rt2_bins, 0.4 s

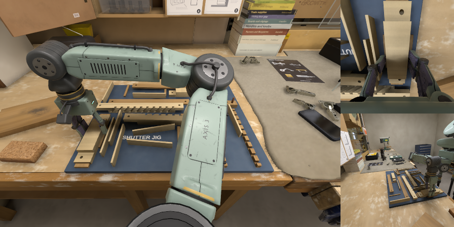R 559 264 45, 0 -1 -100, 0 100 -1, 57. Base. Head 0 44. Camera 238 0 431, 72 0 -69, 0 -100 0

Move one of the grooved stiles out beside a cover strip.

0 128 128 138 128 128 128 133 128 128 128 128 128
